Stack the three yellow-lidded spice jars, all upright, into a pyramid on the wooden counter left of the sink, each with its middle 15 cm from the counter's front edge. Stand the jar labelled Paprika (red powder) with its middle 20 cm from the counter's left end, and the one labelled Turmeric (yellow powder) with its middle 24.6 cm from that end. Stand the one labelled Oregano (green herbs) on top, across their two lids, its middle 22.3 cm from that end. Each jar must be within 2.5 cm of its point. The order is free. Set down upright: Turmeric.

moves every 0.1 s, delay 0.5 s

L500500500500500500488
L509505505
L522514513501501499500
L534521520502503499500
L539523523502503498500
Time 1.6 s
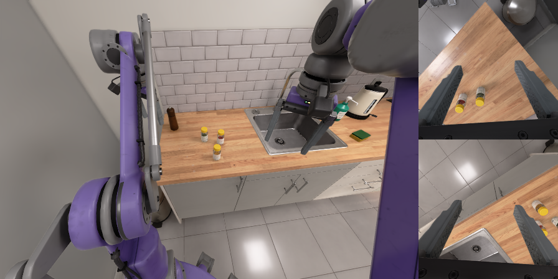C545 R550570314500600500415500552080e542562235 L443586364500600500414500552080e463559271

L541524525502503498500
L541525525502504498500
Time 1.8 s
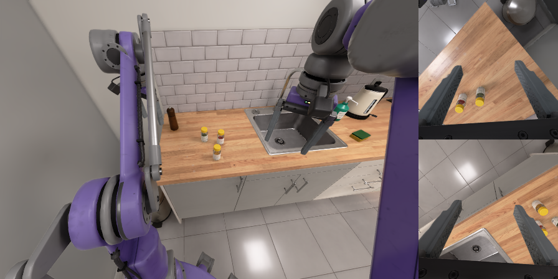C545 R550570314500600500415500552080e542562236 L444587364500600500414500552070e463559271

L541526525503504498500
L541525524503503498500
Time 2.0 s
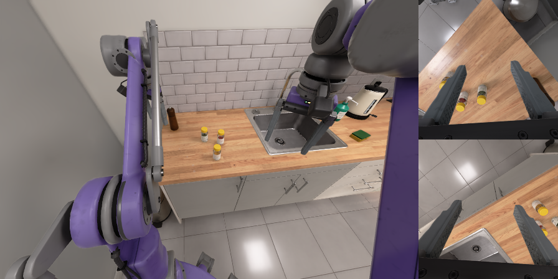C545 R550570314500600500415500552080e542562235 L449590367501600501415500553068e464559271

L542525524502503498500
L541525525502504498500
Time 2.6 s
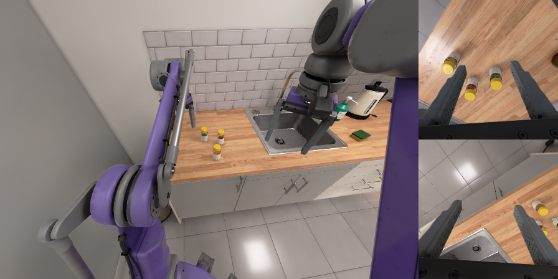C545 R550570314500600500415500552080e542562235 L478608384504600506420500560068e467562279

L540527524503504497500
L540527524503503497500
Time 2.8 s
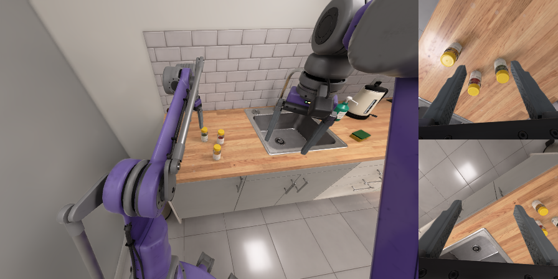C545 R550570314500600500415500552080e542562235 L487613389506600507421500562068e469563283

L536527521502503498500
L529526517502503499500
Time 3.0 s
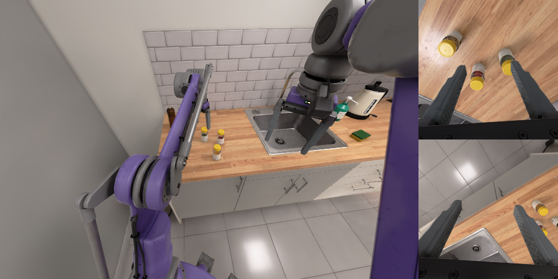C545 R550570314500600500415500552080e542562235 L495619394507599509423500564068e471566288

L518519511
L508508505
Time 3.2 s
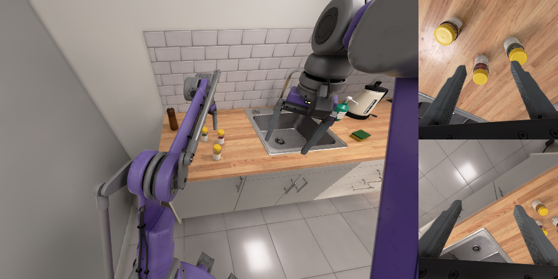C545 R550570314500600500415500552080e542562235 L504624399509599510425500566068e473569293

hold
hold
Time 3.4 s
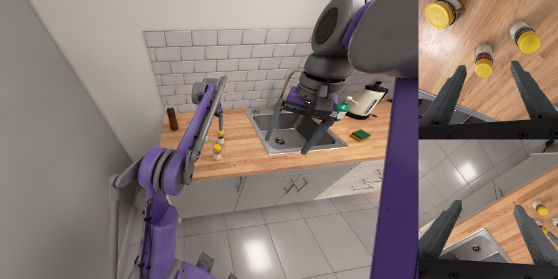C545 R550570314500600500415500552080e542562235 L512630404511599511426500568068e476572298

hold
hold
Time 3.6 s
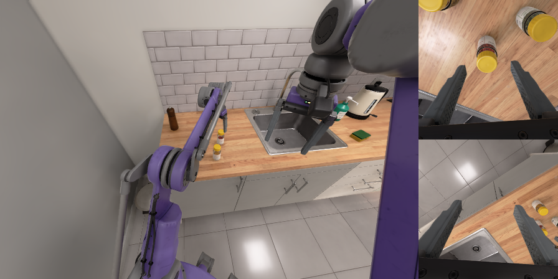C545 R550570314500600500415500552080e542562235 L516635407511599512427500569068e478574300

L500517501
L501534501
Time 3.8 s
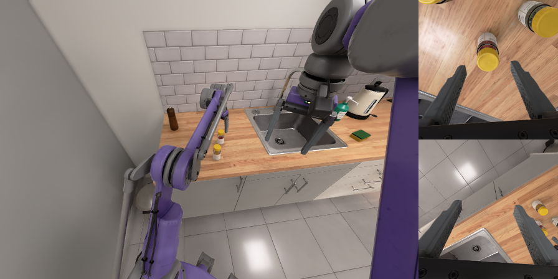C545 R550570314500600500415500552080e542562235 L517635407511599512427500569068e478575300

L503543502
L503542503
L502533502
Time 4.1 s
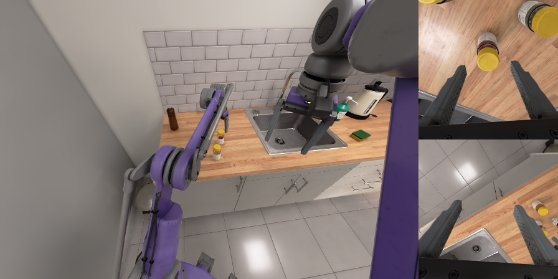C545 R550570314500600500415500552080e542562235 L517635407511599513427500569068e478575300

L501522501
L501510500
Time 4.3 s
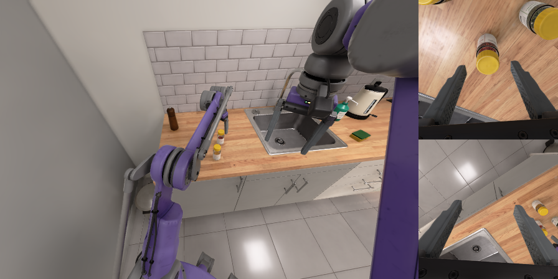C545 R550570314500600500415500552080e542562235 L517642408512599513427500569068e478575301

L500503500
hold
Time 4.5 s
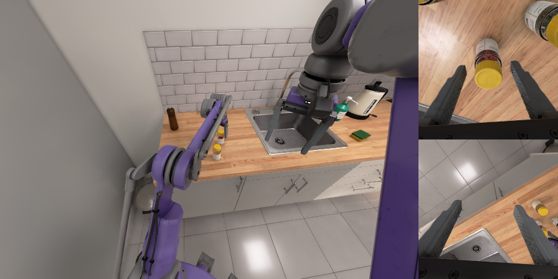C545 R550570314500600500415500552080e542562235 L518651408512599513427500569068e479576302

hold
L500500500500500500460
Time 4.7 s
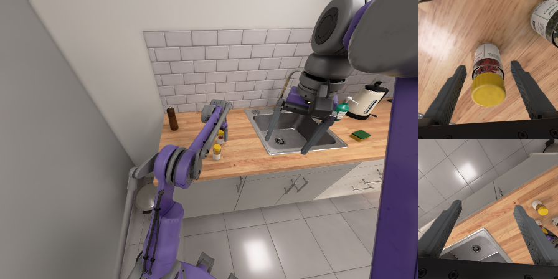C545 R550570314500600500415500552080e542562235 L518656408512599513427500569068e479577302

L500500500500500500460
L500500500500500500460
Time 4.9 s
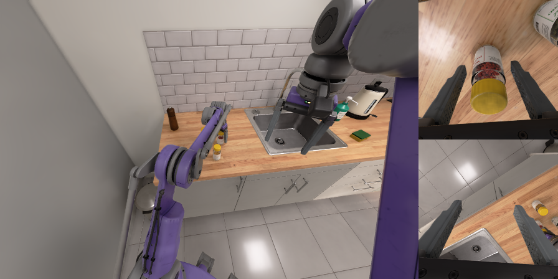C545 R550570314500600500415500552080e542562235 L518657408512599513427500569068e479577303

L500500500500500500460
L500500500500500500460
L500500500500500500490
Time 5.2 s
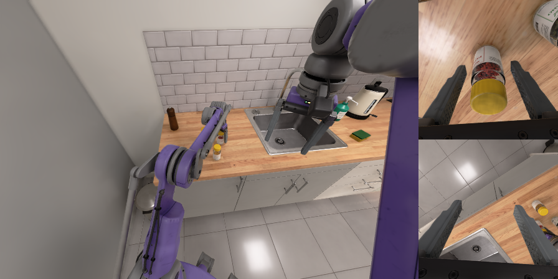C545 R550570314500600500415500552080e542562235 L518657408511599513427500569068e479577303

L500493500500500500490
L499481499500500500490
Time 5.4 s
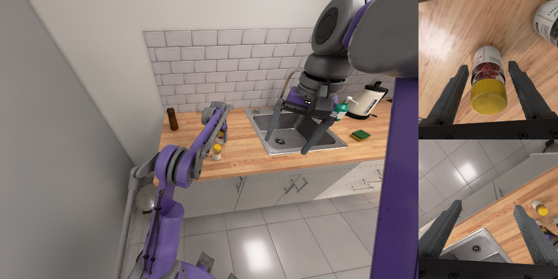C545 R550570314500600500415500552080e542562235 L518657408511599513427500569054e479577303

L495468497
L489458493
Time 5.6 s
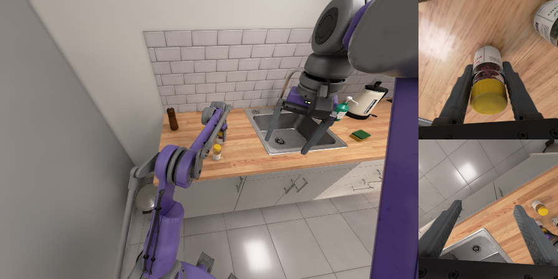C545 R550570314500600500415500552080e542562235 L518657408511599513427500569043e479577303

L480459488
L469470482
L461485478
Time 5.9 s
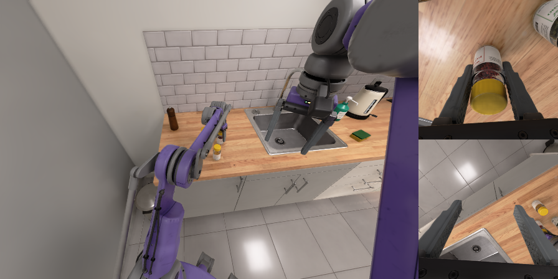C545 R550570314500600500415500552080e542562235 L518655408511599512427500569043e479577302

L458499475
L458509475
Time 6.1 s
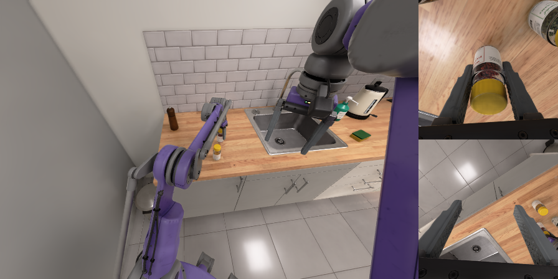C545 R550570314500600500415500552080e542562235 L517648407511599512427500569043e478575300

L459514476
L459517476
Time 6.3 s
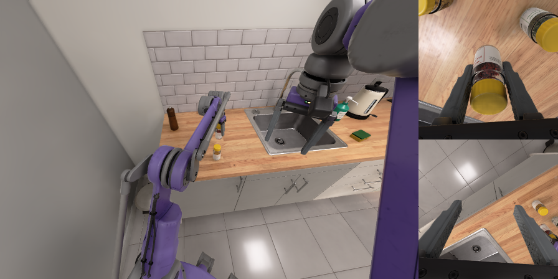C545 R550570314500600500415500552080e542562235 L513641406511599512427500569043e477573298

L459519476
L464521479
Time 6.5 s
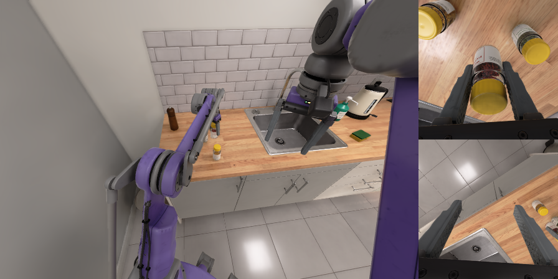C545 R550570314500600500415500552080e542562235 L503637400512598513427500569043e472566289

L471521483
L481517488
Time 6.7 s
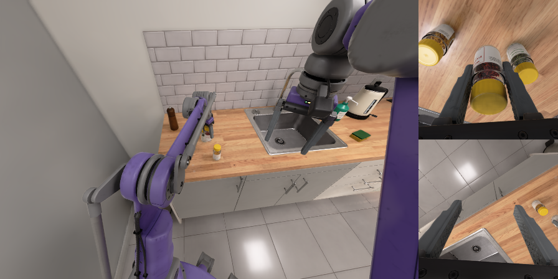C545 R550570314500600500415500552080e542562235 L496639396512598513427500569043e470565286

L491508494
L498501499
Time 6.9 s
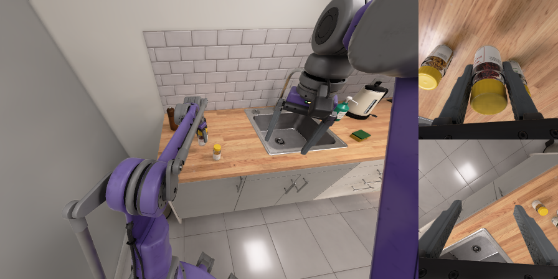C545 R550570314500600500415500552080e542562235 L487643391512598513427500569043e468562281

hold
hold
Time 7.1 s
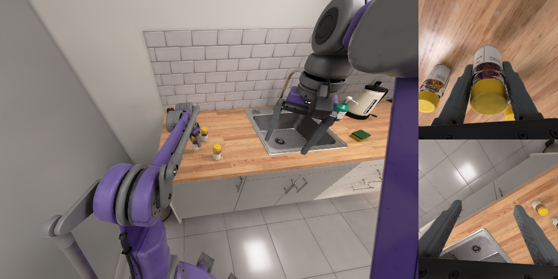C545 R550570314500600500415500552080e542562235 L479647386512598513427500569043e467561277

hold
L500508500
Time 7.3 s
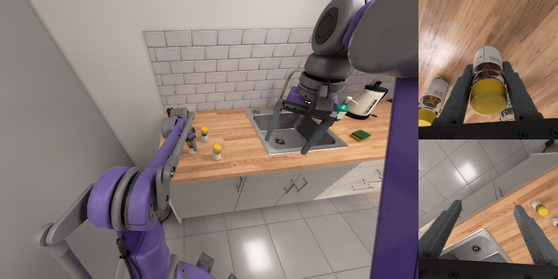C545 R550570314500600500415500552080e542562235 L475651383512598513427500569043e466561276

L500515500
L500514500
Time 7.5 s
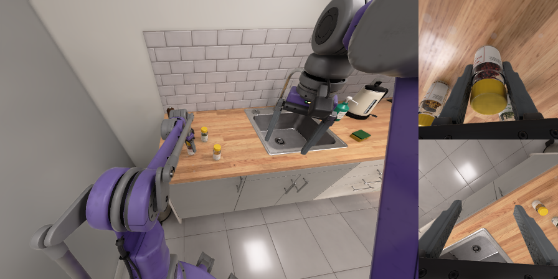C545 R550570314500600500415500552080e542562235 L474652383512599513427500569043e466561276

L500508500
L500503500
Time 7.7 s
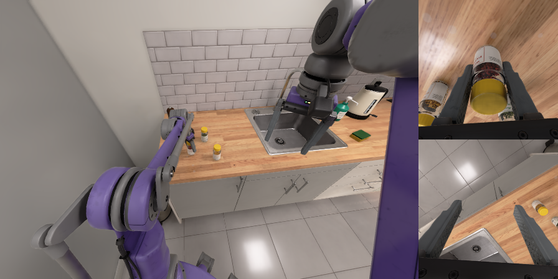C545 R550570314500600500415500552080e542562235 L474652383511599512427500569043e466561276

hold
hold
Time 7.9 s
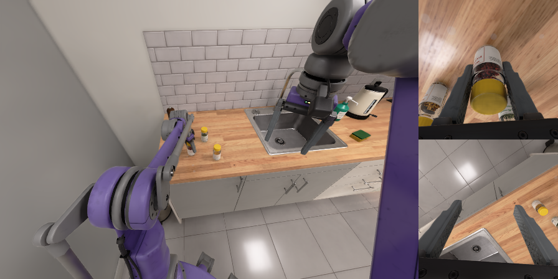C545 R550570314500600500415500552080e542562235 L474655383512599513427500569043e466561277

hold
L500501500500500500525
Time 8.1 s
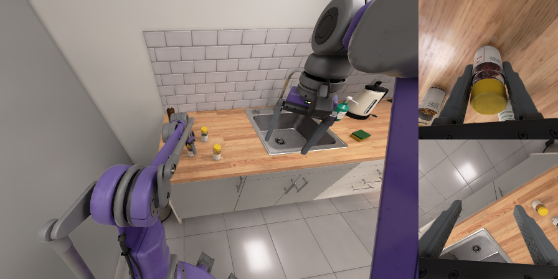C545 R550570314500600500415500552080e542562235 L474657383512599513427500569043e466561277

hold
hold
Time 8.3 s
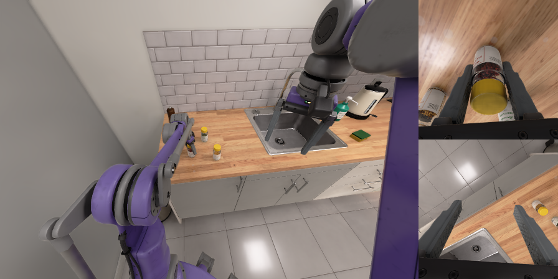C545 R550570314500600500415500552080e542562235 L474657383511599513427500569043e466561278

hold
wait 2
L500491500500502500500
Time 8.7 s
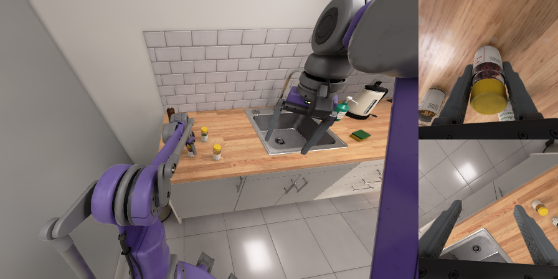C545 R550570314500600500415500552080e542562235 L474657383512599513427500569043e466561278

L500476500499504501500
L501463499498506502500
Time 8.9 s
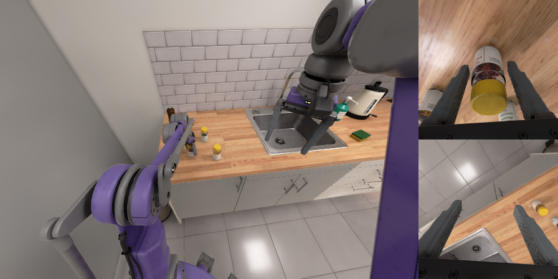C545 R550570314500600500415500552080e542562235 L474658383512599513427500569068e466561278

L503456498498507503500
L511460497498508503500
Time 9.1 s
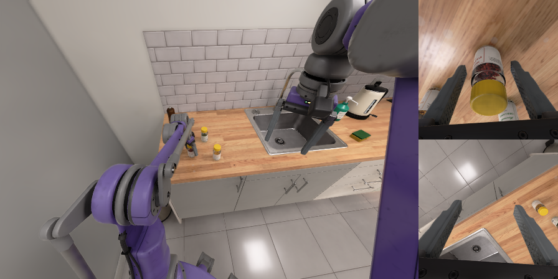C545 R550570314500600500415500552080e542562235 L474658383512599513427500569068e466561278

L525470495497509503500
L537482494497509504500
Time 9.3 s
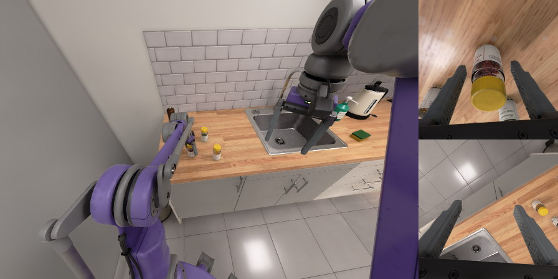C545 R550570314500600500415500552080e542562235 L474655383512599512429500570068e466561277

L544492493498509504500
L546498492498509503500
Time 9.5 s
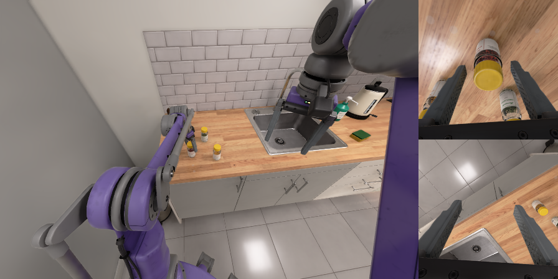C545 R550570314500600500415500552080e542562235 L475644383510599509433499574068e466560275

L546500492497509503500
L543500493497508503500
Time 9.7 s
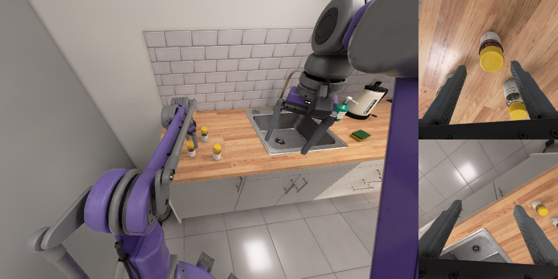C545 R550570314500600500415500552080e542562235 L478638382509599508437499577068e467560274

L538500494498507502500
L527500495499505502500
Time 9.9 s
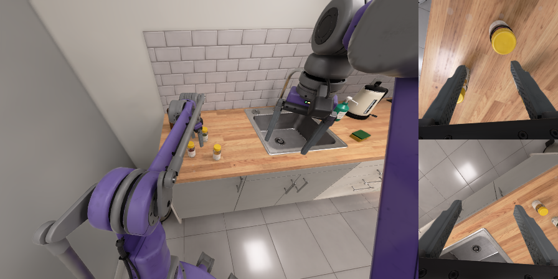C545 R550570314500600500415500552080e542562235 L486635380506600505442499581068e468560275

L512500497
hold
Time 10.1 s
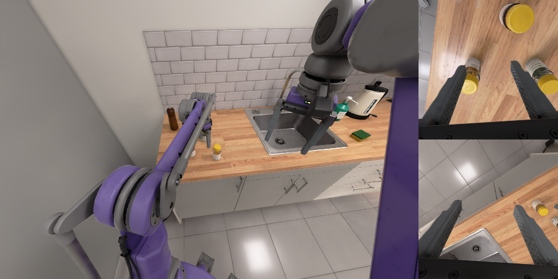C545 R550570314500600500415500552080e542562235 L498635378503600503449499586068e470561277

hold
hold
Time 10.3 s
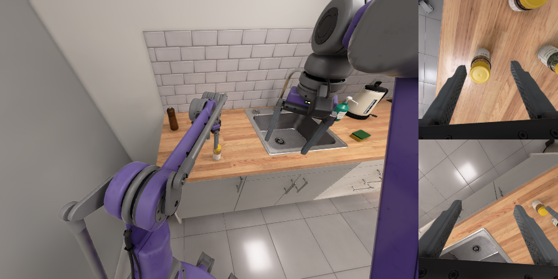C545 R550570314500600500415500552080e542562235 L505634377501600501453500588068e471562278

hold
L500517500
